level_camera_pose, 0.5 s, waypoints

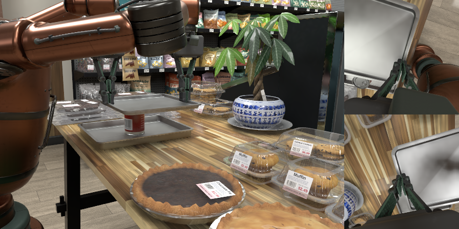R 41 150 979, 0 100 0, -87 0 -49, 2. L -186 152 919, 1 100 0, -87 1 -49, 2. Camera 319, 0 21 98, 100 -1 0
R510538495500600500413500451002 L453538480501600500413501451002

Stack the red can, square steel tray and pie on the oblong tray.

R500537527500600500413500451000 L443537512500600500413500450000
